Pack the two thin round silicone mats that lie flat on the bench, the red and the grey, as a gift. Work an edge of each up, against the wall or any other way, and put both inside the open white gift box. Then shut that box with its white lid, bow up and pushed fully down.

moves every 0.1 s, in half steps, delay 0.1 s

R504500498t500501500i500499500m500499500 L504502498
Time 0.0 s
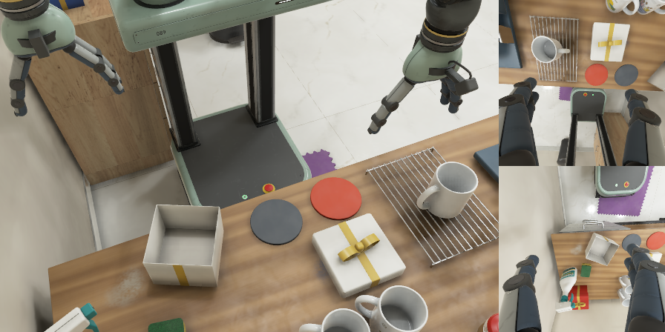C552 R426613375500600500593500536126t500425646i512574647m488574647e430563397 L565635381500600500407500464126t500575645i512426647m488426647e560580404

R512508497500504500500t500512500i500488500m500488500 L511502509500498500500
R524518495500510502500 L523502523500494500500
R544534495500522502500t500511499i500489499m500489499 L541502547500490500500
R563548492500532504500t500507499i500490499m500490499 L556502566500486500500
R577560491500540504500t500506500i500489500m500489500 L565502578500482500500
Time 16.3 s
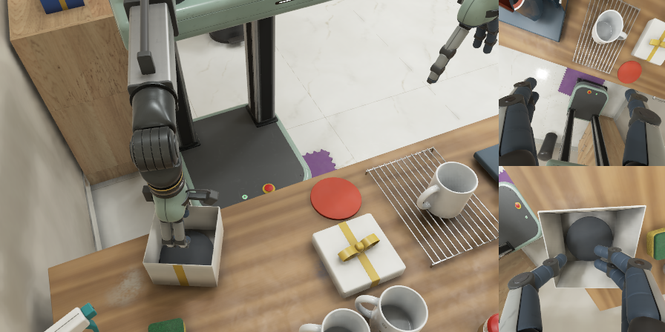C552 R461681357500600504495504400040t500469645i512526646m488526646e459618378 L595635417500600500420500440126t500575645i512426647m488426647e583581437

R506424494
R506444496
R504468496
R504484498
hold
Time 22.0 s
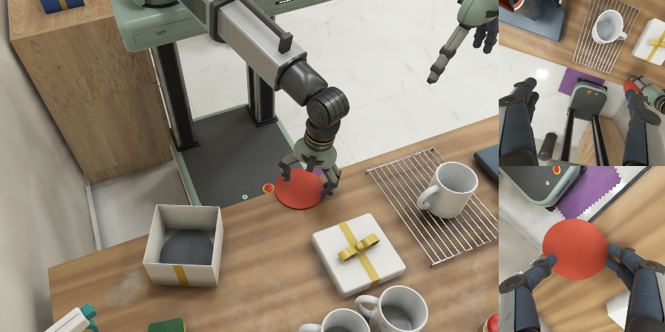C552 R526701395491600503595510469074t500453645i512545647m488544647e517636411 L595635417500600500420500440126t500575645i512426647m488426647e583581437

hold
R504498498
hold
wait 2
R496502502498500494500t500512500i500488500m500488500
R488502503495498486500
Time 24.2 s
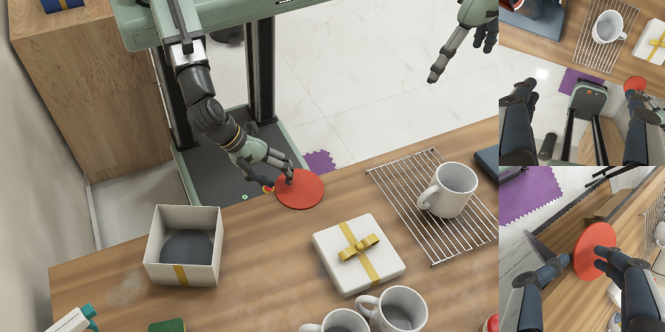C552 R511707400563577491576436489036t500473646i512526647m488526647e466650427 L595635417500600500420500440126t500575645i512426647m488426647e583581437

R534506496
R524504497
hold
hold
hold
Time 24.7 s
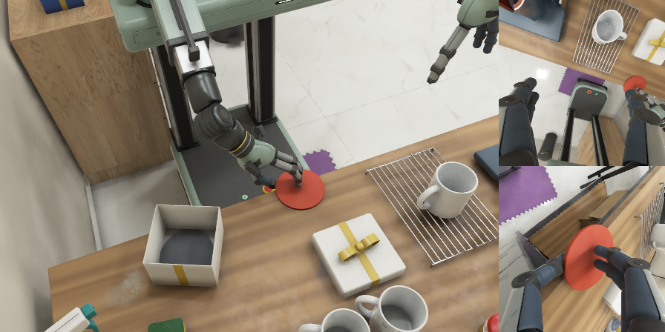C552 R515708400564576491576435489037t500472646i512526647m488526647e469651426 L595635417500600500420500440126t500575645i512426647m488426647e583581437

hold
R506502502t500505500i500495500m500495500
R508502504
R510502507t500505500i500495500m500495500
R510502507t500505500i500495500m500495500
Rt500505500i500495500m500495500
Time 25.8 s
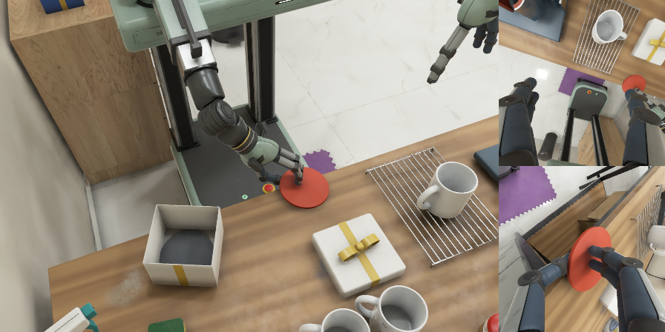C552 R517704401564576491575435489012t500486643i512515646m488515645e471649427 L595635417500600500420500440126t500575645i512426647m488426647e583581437

R514458499t500511496i500489496m500489496
R518458497t500507498i500490497
R520462495t500505499m500491497
R522466495t500506499i500491497
R520474495m500493498
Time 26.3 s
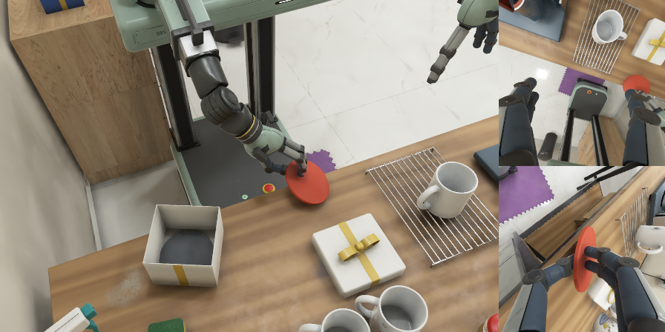C552 R520696400564576491576436489004t500490642i512511645m488510644e473642427 L595635417500600500420500440126t500575645i512426647m488426647e583581437

R520480497t500507498i500492497m500493498
R518484497i500492497m500492498
R514486497t500507498i500491497
R510474495500500502500m500492497
R505458490500500504500i500490496m500491496
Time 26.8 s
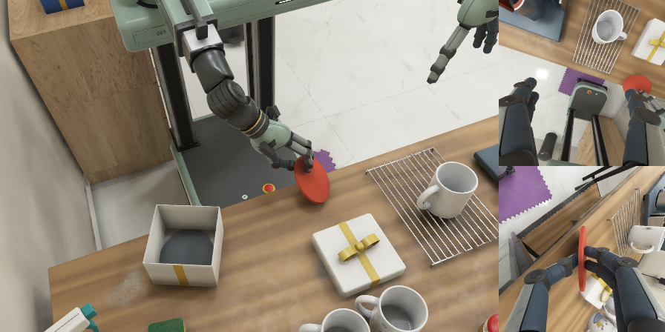C552 R523691400564577491576436489002t500491643i512510645m488510645e476638426 L595635417500600500420500440126t500575645i512426647m488426647e583581437

R487442479500498508500t500507497m500490496
R466434466501498510500i500490496
R441428452501498514500
R421426441503498516500
R412426434503496516500
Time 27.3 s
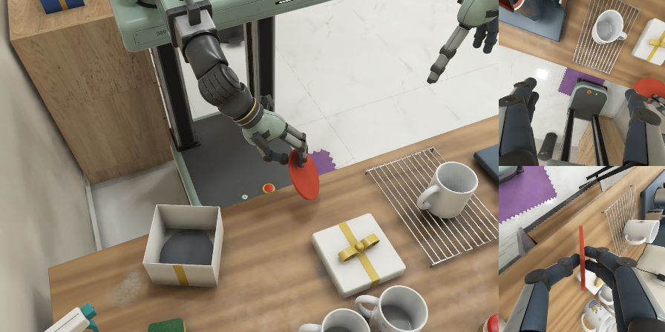C552 R512676391557582493581443490001t500491643i512510646m488509645e472625420 L595635417500600500420500440126t500575645i512426647m488426647e583581437

R406428432503496516500
R404432430501496518500
R402438430501496520500
R398446428501496520500
R396454425503496520500
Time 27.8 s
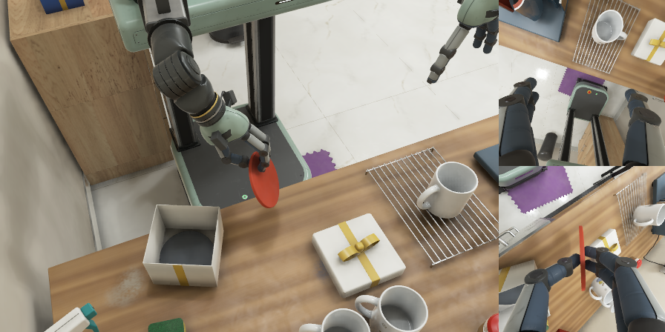C552 R493664378547588495588453492001t500491643i512510646m488509645e461611405 L595635417500600500420500440126t500575645i512426647m488426647e583581437

R395462423503496520500
R395470423503496520500
R394476425501496520500
R402482430501496518500t500507498i500489495m500489495
R423486443501496514500
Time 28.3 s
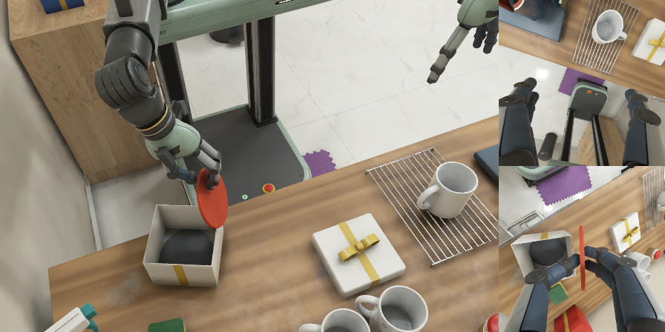C552 R468657362533594498594467494001t500491643i512509646m488509645e449603388 L595635417500600500420500440126t500575645i512426647m488426647e583581437

R446492461499498510500
R471496478500500508500
R487498489
R496498494
R500500496
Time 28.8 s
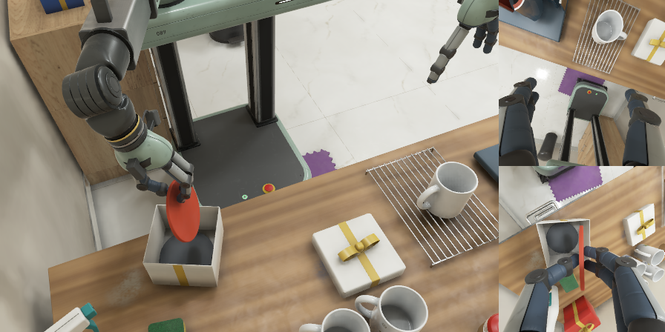C552 R462656358530596498595470495001t500491643i512509646m488509645e445601383 L595635417500600500420500440126t500575645i512426647m488426647e583581437

hold
hold
R502500498500500506500
R500500496501500512500
R504508494501500512500
R508522495501500510500
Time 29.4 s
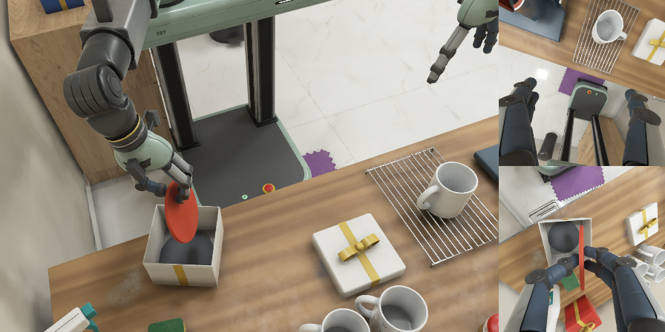C552 R462656357526597499596474494001t500491643i512509646m488509645e447600382 L595635417500600500420500440126t500575645i512426647m488426647e583581437

R514546497
R520564497500500504500
R524576497
R524580497
R524580499
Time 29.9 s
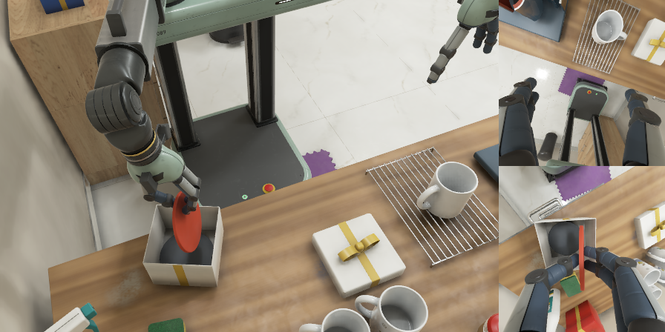C552 R465669357522597499597478494001t500491644i512509646m488509645e451610382 L595635417500600500420500440126t500575645i512426647m488426647e583581437

R524578499
R522566499
R518552499
R510532499
hold
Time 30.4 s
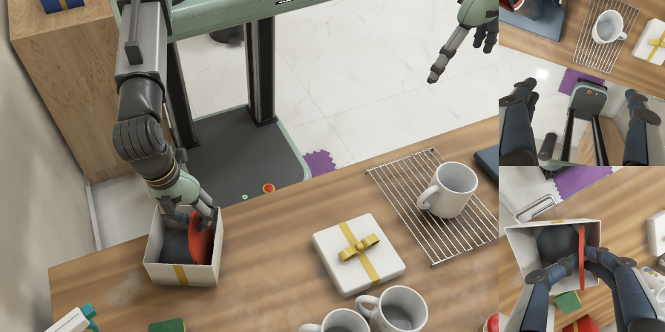C552 R469681357522597499597478494001t500491644i512509646m488509645e454621382 L595635417500600500420500440126t500575645i512426647m488426647e583581437

Rt500507498i500489495m500488494
hold
hold
Rt500504499i500494498m500494498
R502502498t500500499i500501500m500501500
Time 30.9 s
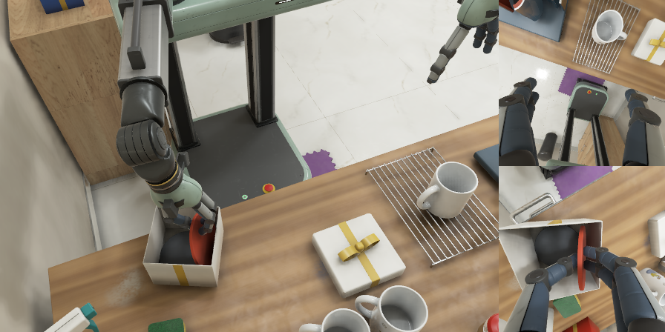C552 R469682357522597499597478494001t500490644i512509646m488508645e454622382 L595635417500600500420500440126t500575645i512426647m488426647e583581437

R502504498t500498499i500502500m500503500
R498506500t500496500i500504500m500504500
R488508501502500506500t500489501i500511500m500511500
R476510501501500510500t500485501i500515500m500514500
R470512500501500514500t500488501m500512501
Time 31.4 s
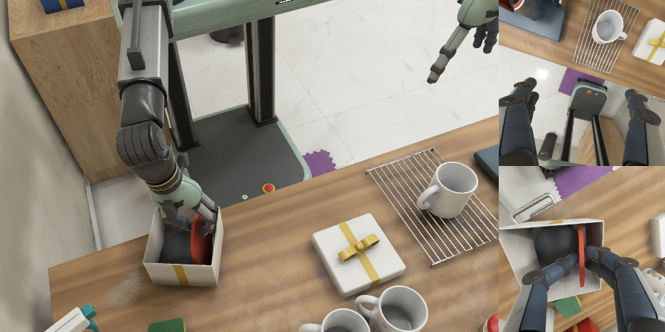C552 R468683357521598499598479494016t500483644i512516646m488515646e454622381 L595635417500600500420500440126t500575645i512426647m488426647e583581437

R470512500501500516500i500507501m500508501
R478512501501500516500
R486510499501500518500t500499500
R494508500501500518500
R498506498501500518500
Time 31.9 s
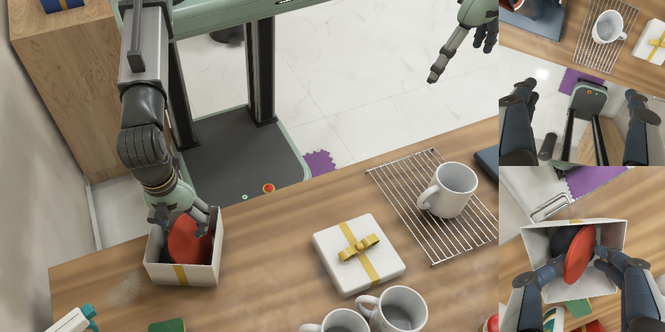C552 R462686357508600500599492494035t500473645i512526647m488525647e455623381 L595635417500600500420500440126t500575645i512426647m488426647e583581437

R500506498501500516500
R500506498501500516500
R494500500501500514500
R488492501501500512500
R486474497500500508500
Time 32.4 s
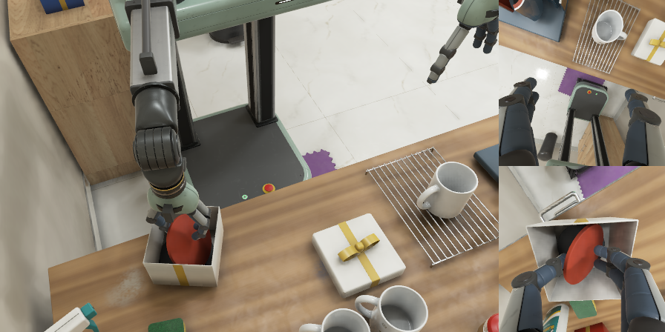C552 R460686357498600501600502494035t500473645i512526647m488526647e459623381 L595635417500600500420500440126t500575645i512426647m488426647e583581437

R488454493
R495428488500500500500
R501414484500500498500
R505420482500500496500
R505440486
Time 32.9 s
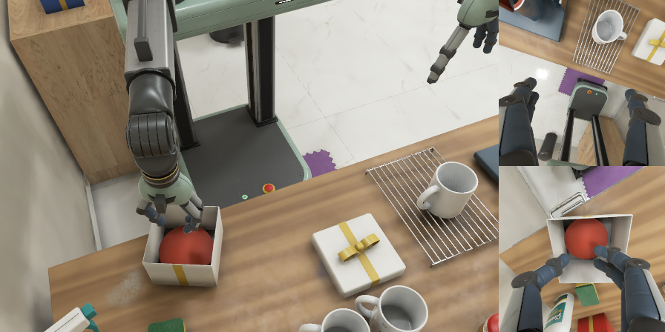C552 R458674355497600500600503494035t500473645i512526647m488526647e458612379 L595635417500600500420500440126t500575645i512426647m488426647e583581437

R505464490
R502480494
hold
hold
hold
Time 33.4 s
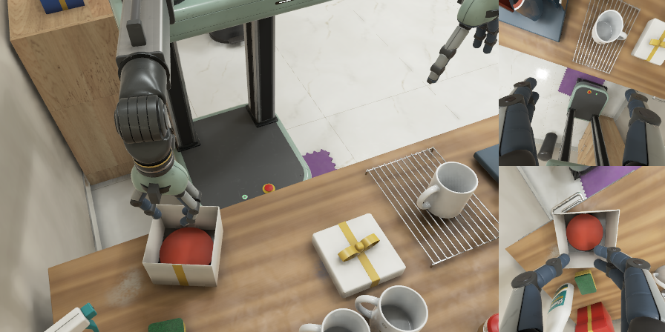C552 R458667354498600500600502494035t500473645i512526647m488526647e458608378 L595635417500600500420500440126t500575645i512426647m488426647e583581437

hold
Rt500496502i500504501m500504501
Rt500476503i500524502m500524502
Rt500449496i500546497m500548497
Rt500438485i500563487m500561489
Rt500448479i500555481m500551483
Rt500468482i500536482m500535482
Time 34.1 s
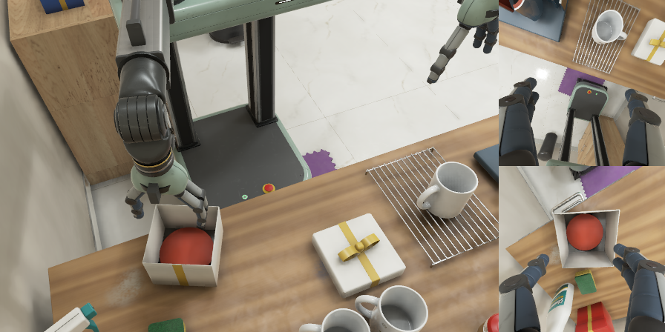C552 R459667354498600500600502494126t500413637i512586640m488584641e458608378 L595635417500600500420500440126t500575645i512426647m488426647e583581437

Rt500485489i500517488
Rm500509493
hold
hold
R524504501498496500500t500512509i500487508m500487508
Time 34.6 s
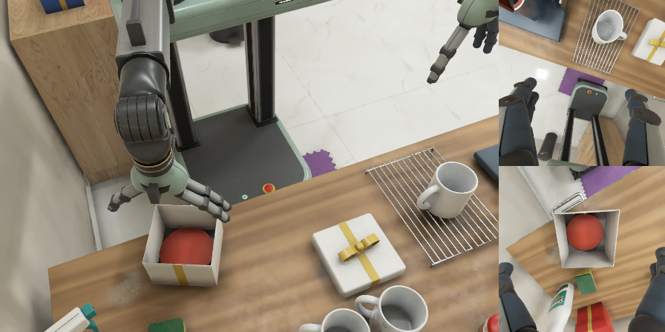C552 R459667354498600500600502494126t500398626i512602629m488601629e458608378 L595635417500600500420500440126t500575645i512426647m488426647e583581437

R548510503494492500500t500512510
R584518505490488497500t500512509i500487508m500487508
R610524507488484497500t500501501i500501499m500501499
R626528510486482497500t500505503i500497501m500497501
R634530510486482497500t500503503i500495504m500496503
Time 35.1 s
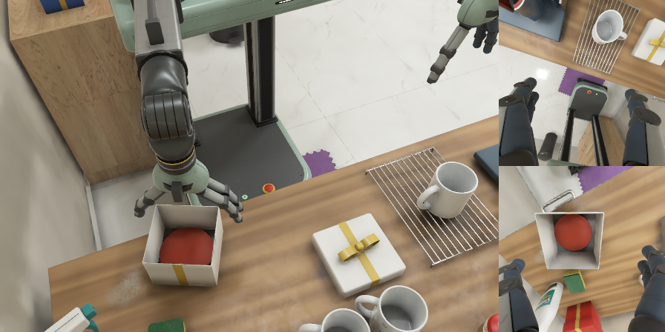C552 R472670354499600495600501501126t500409635i512591636m488590636e471611382 L595635417500600500420500440126t500575645i512426647m488426647e583581437

R636530510484482497500i500494504m500495504
R638528508484482495500t500503503
R638530508484482495500t500504502i500497501m500497501
R636530510484480495500t500502501i500499501m500499501
R636530510484480495500
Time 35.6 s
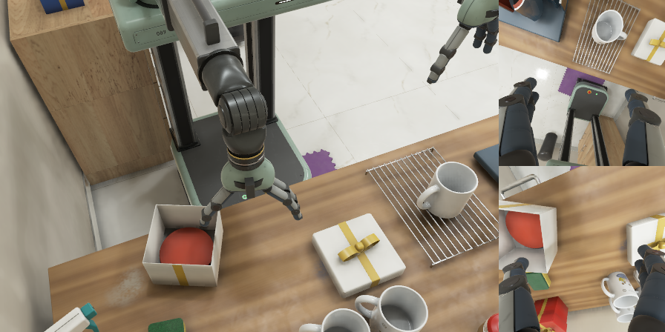C552 R504677356503598483599499516126t500415639i512584640m488584640e493616389 L595635417500600500420500440126t500575645i512426647m488426647e583581437

R636530510486480493500
R636530508486482493500
R636530508486482493500
R632528508486482493500
R622528509486484493500
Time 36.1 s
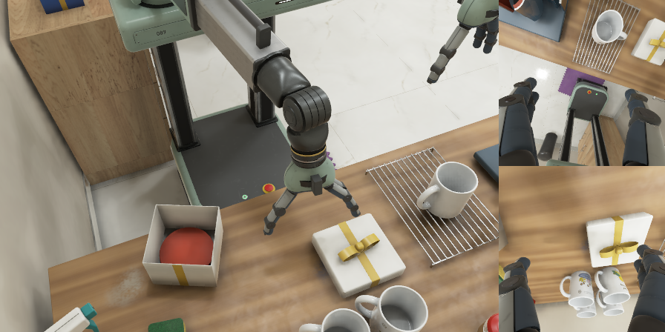C552 R529682358510596474596498528126t500415639i512585640m488585640e513623394 L595635417500600500420500440126t500575645i512426647m488426647e583581437

R596522508490486493500
R568516504492490496500
R540510502
R522506501498498498500
hold
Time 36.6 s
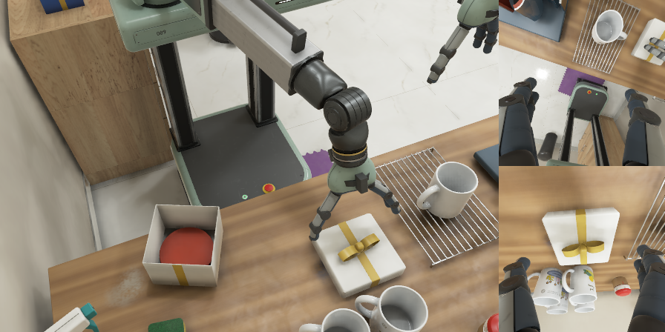C552 R546685359515594470593497536126t500415639i512585640m488585640e523626397 L595635417500600500420500440126t500575645i512426647m488426647e583581437

hold
hold
R502502498
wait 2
R505514490
R507530480500498500500
R512552469
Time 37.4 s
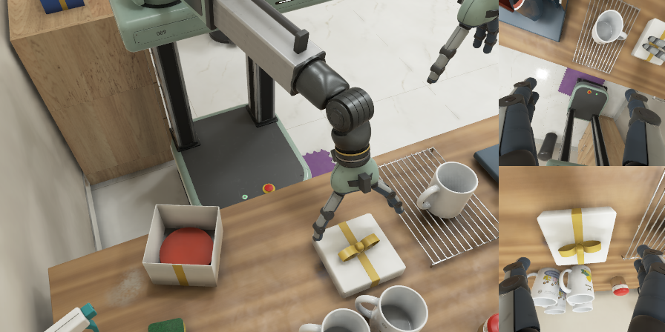C552 R546686359516594469593496536126t500415639i512585640m488585640e523628396 L595635417500600500420500440126t500575645i512426647m488426647e583581437

R514566463
R512574471
R507572480
R504560492
R502546496
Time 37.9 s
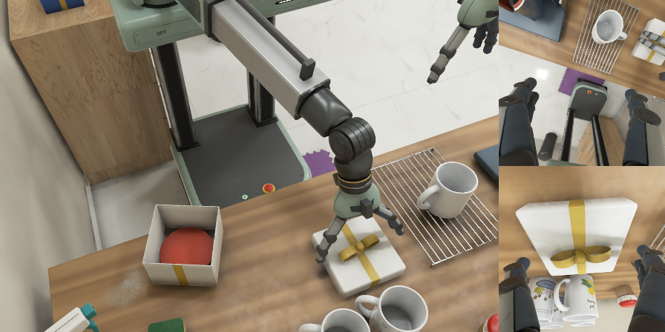C552 R548701353516594470593496537126t500415639i512585640m488585640e525640390 L595635417500600500420500440126t500575645i512426647m488426647e583581437

R502530498
hold
hold
hold
Rt500504503i500495503m500493504
R502504498
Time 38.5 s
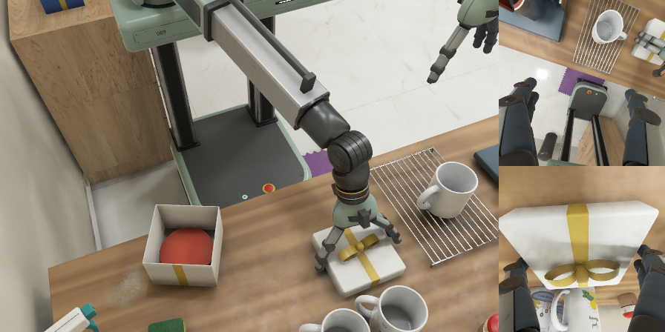C552 R548705353516594470593496537126t500415640i512584641m488584641e525643390 L595635417500600500420500440126t500575645i512426647m488426647e583581437

Rt500505503i500495503m500493504
Rt500505503i500495503m500494503
Rt500500499m500495503
Rt500503501i500498501m500497501
Rt500510504i500493503m500493503
Rt500518507i500489504m500489504
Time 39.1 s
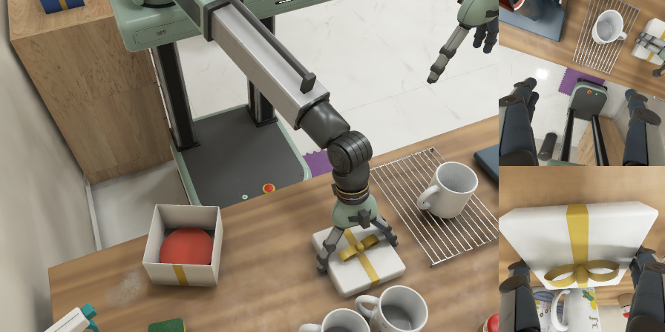C552 R548705353516594470593496537126t500419642i512579644m488577645e525643390 L595635417500600500420500440126t500575645i512426647m488426647e583581437

Rt500518507i500488504m500487504
Rt500518506i500486505m500485505
Rm500484505
R502502500
R502486500
R498466500
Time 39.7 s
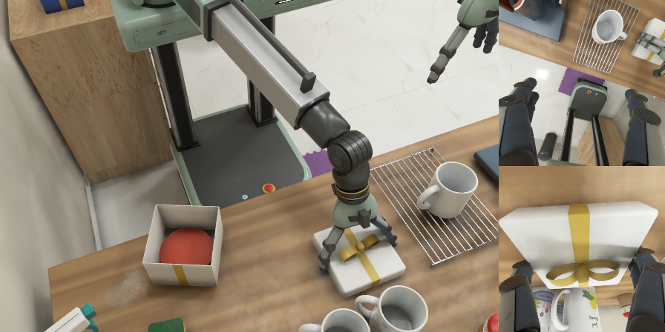C552 R548703353516594470593496537126t500424644i512577645m488576645e525642390 L595635417500600500420500440126t500575645i512426647m488426647e583581437

R486442499498502500500
R468428500498504498500
R442424502498508498500
R418428503498512496500
R402432504498514494500
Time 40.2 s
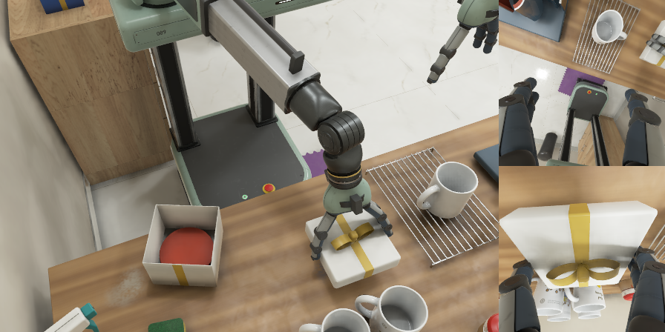C552 R540690353516593468594495533126t500424644i512577645m488576645e517630393 L595635417500600500420500440126t500575645i512426647m488426647e583581437

R392436503498516494500
R390438503496516494500
R388442503496516496500
R385448505496516496500
R381454505496516496500
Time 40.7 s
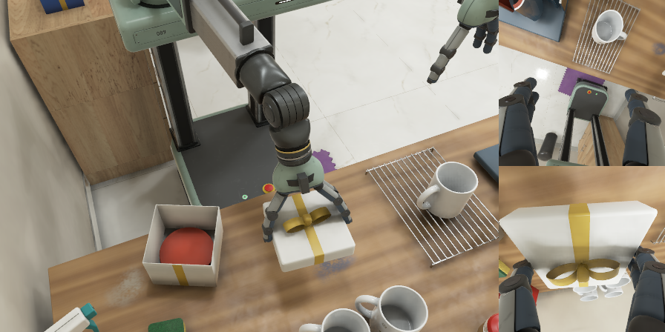C552 R513676354516592463597491522126t500424644i512577645m488576645e496620398 L595635417500600500420500440126t500575645i512426647m488426647e583581437

R377464504496518494500
R375472504494518494500
R375482504494518494500
R375488506494518496500
R373498506496520496500
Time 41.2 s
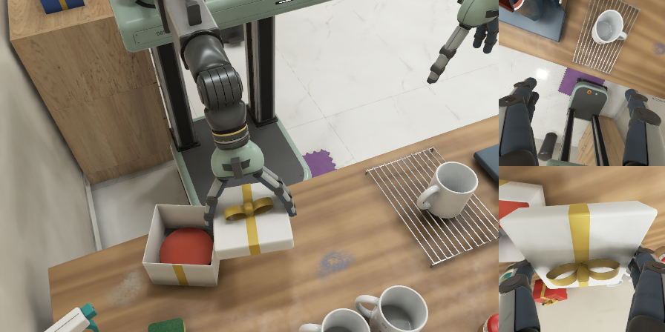C552 R489670355516589458599487510126t500424644i512577645m488576645e473616404 L595635417500600500420500440126t500575645i512426647m488426647e583581437

R373504506496520496500
R377508504496518496500
R388510503494516496500
R414508503496512498500
R442506502496510498500
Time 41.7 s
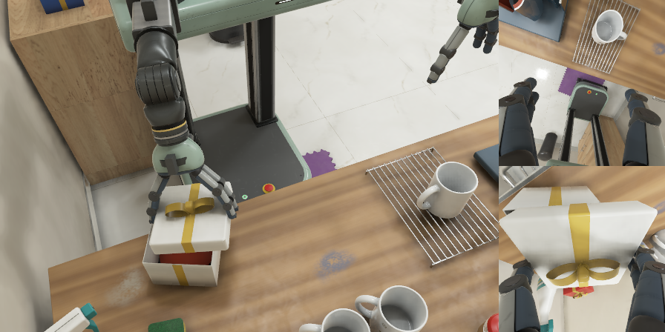C552 R462672357514587453599483498126t500424644i512577645m488575645e453617409 L595635417500600500420500440126t500575645i512426647m488426647e583581437

R468504500
R486502499
hold
R500500500
R500500500
hold
